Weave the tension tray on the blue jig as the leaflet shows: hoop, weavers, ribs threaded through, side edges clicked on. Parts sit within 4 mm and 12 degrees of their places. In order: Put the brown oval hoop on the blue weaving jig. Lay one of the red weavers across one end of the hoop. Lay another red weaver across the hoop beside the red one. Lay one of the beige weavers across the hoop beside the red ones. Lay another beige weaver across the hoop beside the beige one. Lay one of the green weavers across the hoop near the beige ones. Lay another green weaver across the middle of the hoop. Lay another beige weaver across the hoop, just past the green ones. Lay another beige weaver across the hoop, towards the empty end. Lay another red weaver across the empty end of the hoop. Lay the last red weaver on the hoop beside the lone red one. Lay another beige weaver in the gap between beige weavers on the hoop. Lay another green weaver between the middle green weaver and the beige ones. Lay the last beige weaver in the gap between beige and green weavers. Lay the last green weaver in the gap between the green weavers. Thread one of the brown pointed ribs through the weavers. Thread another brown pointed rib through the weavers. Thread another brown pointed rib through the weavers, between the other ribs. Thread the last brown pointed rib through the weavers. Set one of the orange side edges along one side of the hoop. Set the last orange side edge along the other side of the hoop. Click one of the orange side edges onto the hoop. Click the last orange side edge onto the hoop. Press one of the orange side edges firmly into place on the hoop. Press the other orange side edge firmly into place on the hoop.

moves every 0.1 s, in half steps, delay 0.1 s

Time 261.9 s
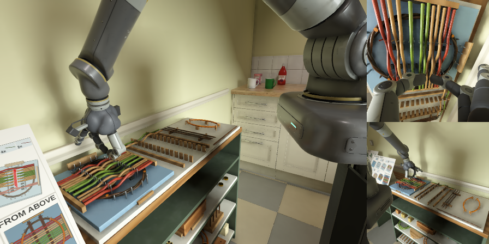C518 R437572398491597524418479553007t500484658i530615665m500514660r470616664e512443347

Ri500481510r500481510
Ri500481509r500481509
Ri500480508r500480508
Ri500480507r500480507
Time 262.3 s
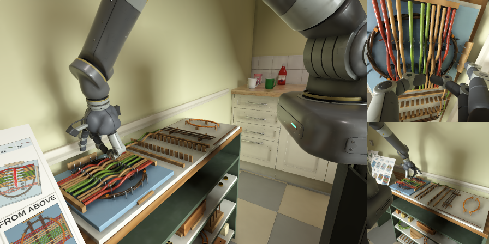C518 R437572398491597524418479553007t500484658i530593678m500514660r470594677e512443347

Ri500480506r500480506
Ri500479504r500479505
Ri500479503r500479503
Ri500479502r500479502
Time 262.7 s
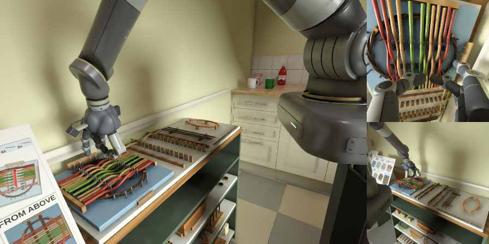C518 R437572398491597524418479553007t500484658i530568686m500514660r470569685e512443347

R501500502i500479501r500479501
R507500513i500479500r500479500
R511498526500500503500i500479498r500479499
R520496542501500504500i500479497r500480497
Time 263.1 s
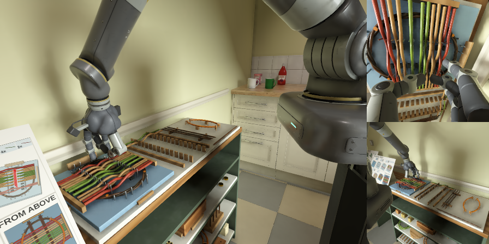C518 R437572399491597524418479553007t500484659i530542687m500514660r470543687e512442348

R528498553502498506500i500480496r500480496
R530498559503498508500i500480495r500480495
R532496561503500508500i500481494r500481494
R530496562500500507500i500481493r500481493
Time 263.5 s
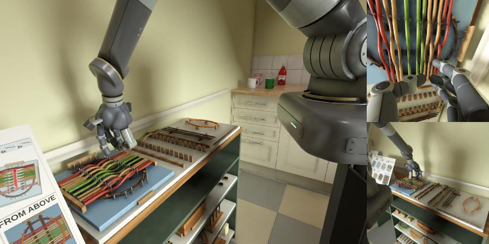C518 R442571410486596525418475552007t500484658i530517683m500514660r470518683e514438354

R530496562500498507500i500482492r500482492
R531496564502500506500i500483491r500482491
R533498563502500506500i500488492r500485491
R530498559503500508500i500491493r500490492
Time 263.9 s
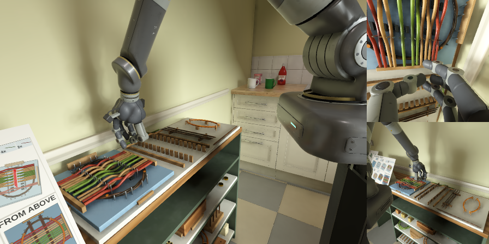C518 R449570424481595526420470552007t500484658i530494674m500514660r470495674e516433365

R533496563503500508500i500494494r500493494
R532496561502498506500i500495494r500495494
R530496562500500507500i500496495r500496494
R531498564501500509500i500496495r500497495
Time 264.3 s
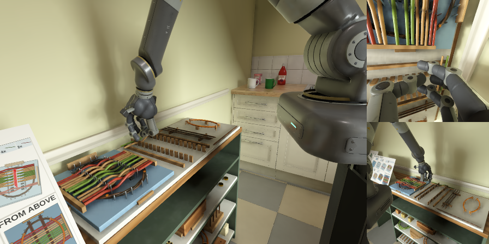C518 R456570438476593527421465550007t500484658i530484665m500514660r470484665e521430377

R531496564503500508500i500497494r500497494
R532498561502500506500i500497495r500497494
R530498559500500507500i500498495r500497494
R532496561500498507500i500498494r500497494
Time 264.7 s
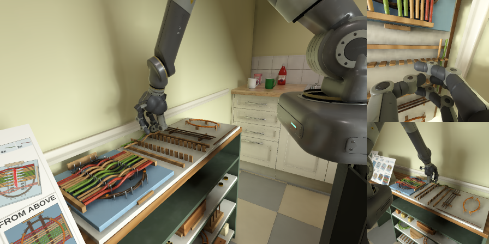C518 R462569450471591529423460550007t500484658i530480659m500514660r470480658e527428391

R529496558502498506500i500498494r500498494
R523498545502500506500i500498494r500498494
R515498531i500498494r500498494
R509498516i500498494r500498494
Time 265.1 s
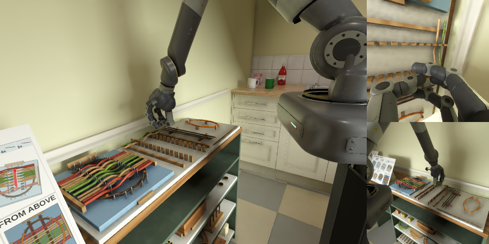C518 R468569463467590529425456549007t500484658i530477652m500514660r470477650e535427404

R502500503501500502500i500498494r500499494
Ri500498494r500499494
Ri500499494r500499494
R498502501i500499497r500500498
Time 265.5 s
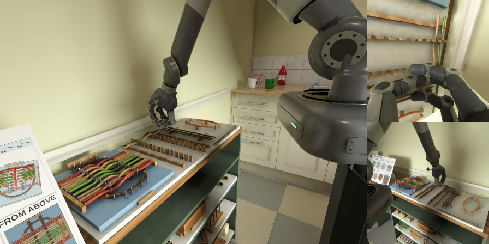C518 R469568466465589530425454549005t500486657i530475643m500514660r470474642e537427406

R490510507i500500498r500500498
R480520514i500500498r500500497
R468532521
R460540526i500500497r500500497
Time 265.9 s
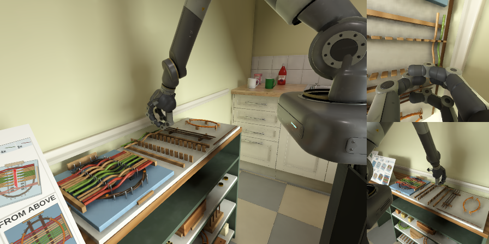C518 R467571467465589530425455549007t500484658i530474639m500514660r470474638e534429408

R459544529r500500497
R464544526i500500497
R476542517i500500497r500500497
R485538510r500500497
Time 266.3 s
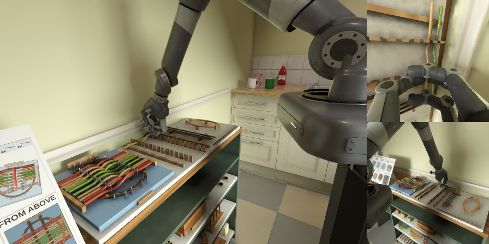C518 R459580473466589530425455549007t500484658i530474636m500514660r470474634e527440413

R495528503i500500497
R500516500i500500497r500500497
R500506500
Ri500500497r500500497
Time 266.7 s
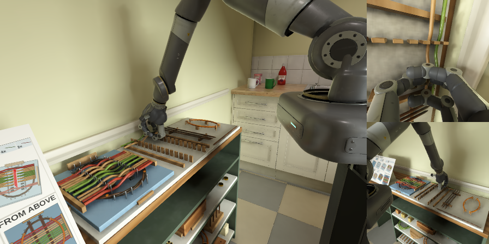C518 R457587475466589530425455549007t500484658i530474632m500514660r470474630e524445415

Rr500500497
Ri500500497
Ri500500497r500500497
hold
Ri500500497r500500497
hold
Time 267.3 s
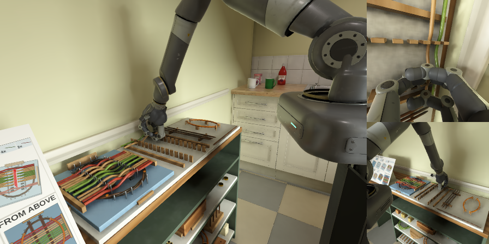C518 R457587475465589530426454549008t500484658i530474626m500515660r470474624e524445416

Rt500505502i500500497m500497501r500500498
Rt500508497r500500498
Rt500509496i500500497m500497501r500500498
Rt500509496m500494497r500500498
Rt500509496i500500498r500501498
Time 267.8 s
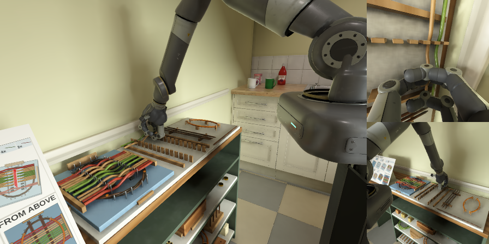C518 R457587474465589530426454549002t500489658i530474623m500514662r470474622e524445415

Rt500509496i500500498r500501498
Rt500509496i500500498r500501498
Ri500501498r500500499
Ri500501498
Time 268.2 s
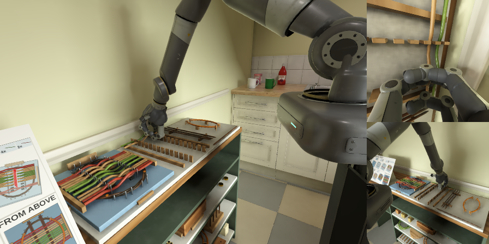C518 R457587474465589530426455549001t500491659i530474621m500515661r470475619e524445416

hold
hold
hold
hold
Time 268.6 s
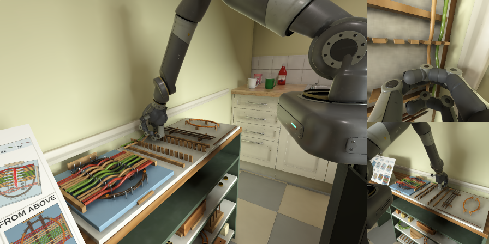C518 R457587474465589530426455549000t500492660i530475619m500515661r470475619e524445416

R498490501
R498480501500500500500
R500468500
R503462498
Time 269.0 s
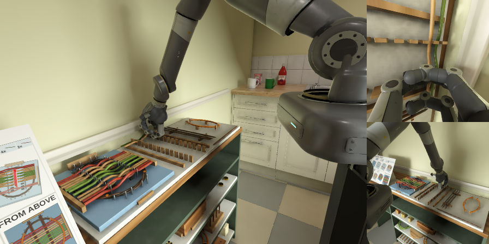C518 R457584474465589530426455549000t500493659i530475619m500516662r470475619e525444415

R518470487
R537482476
R552494465
R560498460
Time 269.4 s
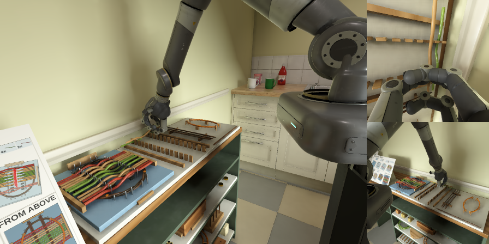C518 R463579470465589530426454549001t500492660i530475619m500516661r470475619e529437412

R561502458
R554504462
R537516476
R516524488
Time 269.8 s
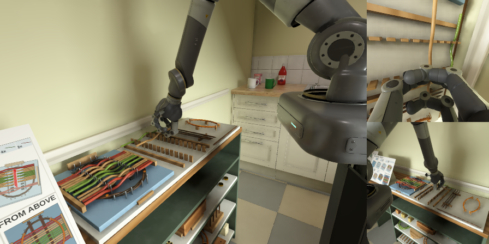C518 R475579462465589530426454549001t500492660i530475619m500516661r470475619e535431412

R505520497
hold
hold
hold
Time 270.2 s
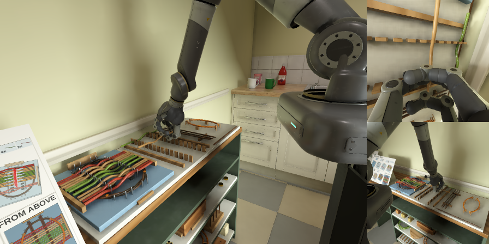C518 R476582461465589530426455549000t500493660i530475619m500516662r470475619e535432414

R498502501495498494500
R498502501491498487500
R500500500488500484500
R499500498488500484500
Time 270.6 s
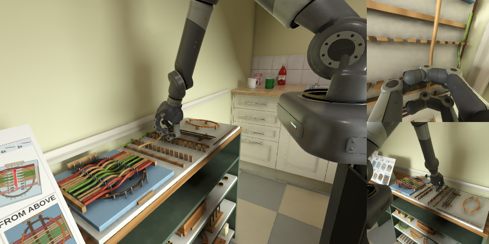C518 R476583461470592525423461551001t500491660i530475619m500516661r470475619e534433413

R499500498488498484500
R500502500488498484500e468514476
R498502501489498481500
R497502500490498483500
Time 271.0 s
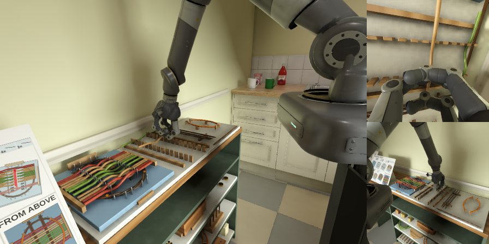C518 R477583461480596517419474553001t500492660i530475619m500516661r470475619e529435408

R500508500492500486500
R502512503494500492500
R498514501
R500514500
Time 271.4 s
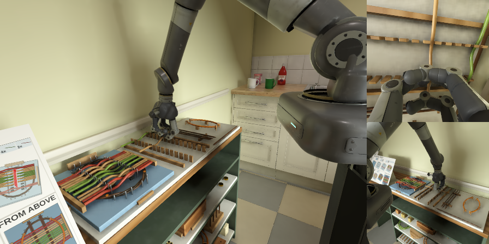C518 R477585461490599510417486554000t500493660i530475619m500517662r470475619e523439406

hold
R500502500
hold
hold
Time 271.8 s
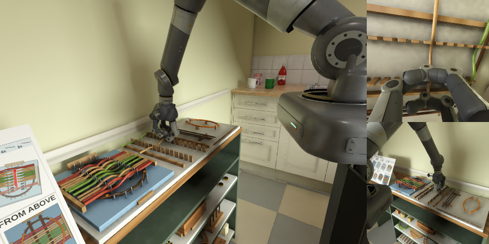C518 R476586461490599510417486554001t500492660i530475619m500516661r470475619e523440407

R500500500t500495500m500499500
hold
hold
Rt500496500
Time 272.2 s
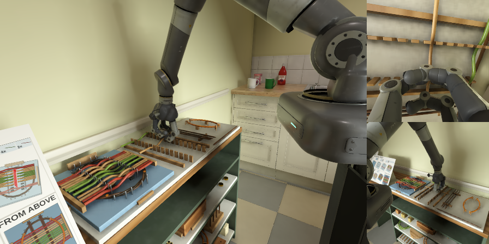C518 R476586461490599510417486554004t500488660i530475619m500515661r470475619e523440407

Rt500495500
Rt500494501
Rt500494502
Rt500496502
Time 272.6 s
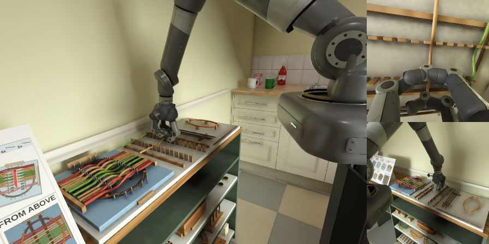C518 R476586461490599510417486553009t500483661i530475619m500516661r470475619e523440407

Rt500498502
Rt500499502
Rt500499502
Rt500499502
R500500500t500499502
R500490500
R500478500502500499500
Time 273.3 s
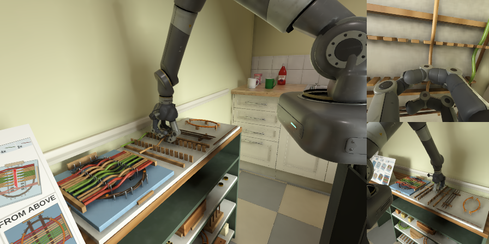C518 R476586461490599510417486553014t500479665i530475619m500516661r470475619e523440407

R496466498502502499500
R492460499503504498500m500501500
R492460499503504498500
R492466499503504498500
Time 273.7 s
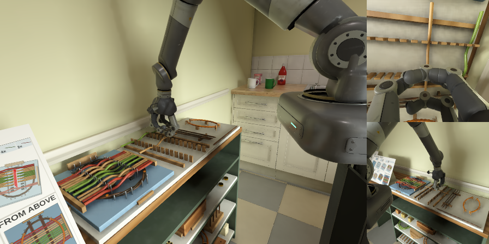C518 R475578461491599512417486555014t500479666i530475619m500516661r470475619e524436403

R497482500
hold
hold
Rt500506492i500512528m500497499r500512528
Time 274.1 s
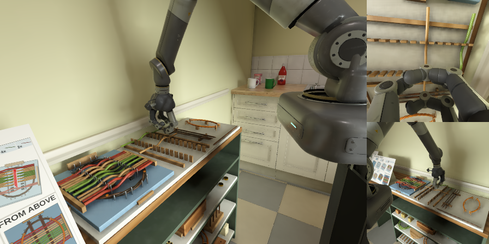C518 R475575460492599514418486556014t500479666i530475619m500516661r470475619e524434400

Ri500572563r500572563
Ri500646533r500647533
hold
Rt500501499r500581476
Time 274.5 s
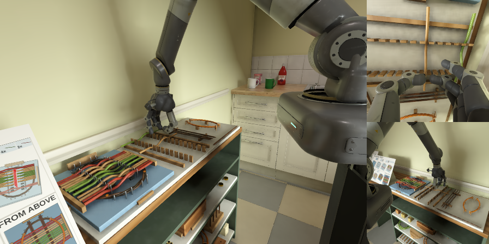C518 R475575461492599514418486556006t500484658i530575682m500514660r470576683e524434400

Rt500500498i500523486
Rt500500498i500509493r500508493
hold
Rt500499501
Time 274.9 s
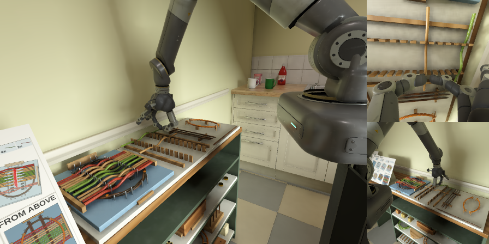C518 R475575460492599514418486556004t500486657i530622659m500513660r470622659e524434400

hold
R500502500
R500512500
R500526500
R500538500
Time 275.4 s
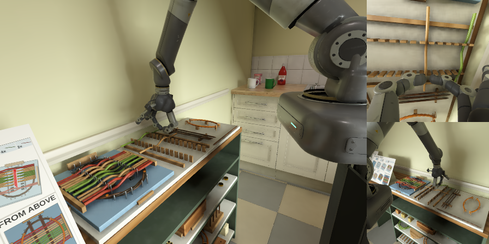C518 R475575460492599514418486556005t500485658i530624657m500513660r470625657e523435400

R500544500
R500538500500500500500
R502530499
R500516500
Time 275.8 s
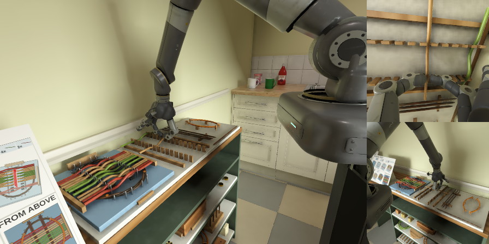C518 R475585461493599513418486556005t500485658i530624657m500513660r470625657e520440403

R500506500
hold
hold
hold
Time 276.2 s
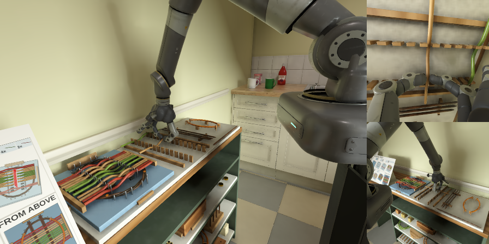C518 R475587461493599513418486556005t500485658i530624657m500513660r470625657e519442404

Rt500504500m500495500
Rt500505500
Rt500500499m500499499
Rt500501499i500498502m500496497r500498502
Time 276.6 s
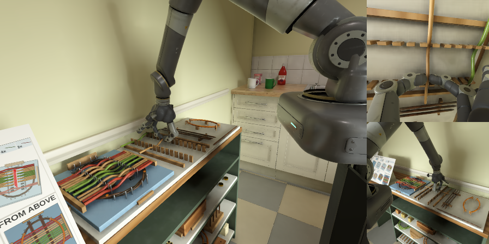C518 R475587461493599513418486556003t500486658i530624657m500512661r470625657e519441404

Rt500503497i500493506m500493495r500493506
Rt500503498m500494496r500493506
Ri500492506m500497498r500492506
Rt500502499i500492506m500497499r500493505
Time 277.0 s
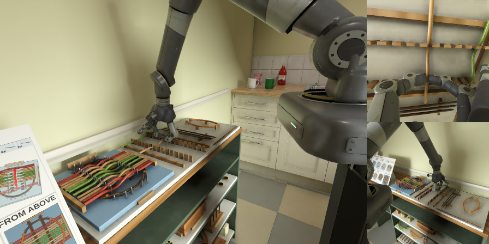C518 R475587461492599514418486556001t500486657i530619662m500511659r470619661e519441404

Ri500492506m500496499r500492505
Rt500503499i500492505m500495498r500492505
R500500500t500504498i500493505m500494497r500492505
R500488500i500493504m500493497r500492505
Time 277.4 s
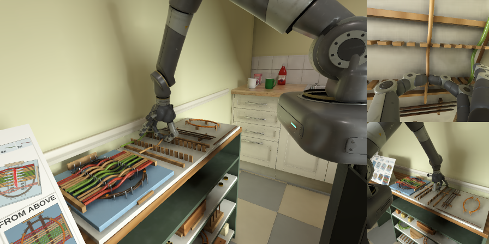C518 R475587461492599514418486556001t500486657i530611668m500511659r470611667e519441404

R500474500t500505498i500493504r500492505
R500458500r500492504
R499448496i500494503r500493503
R491444477
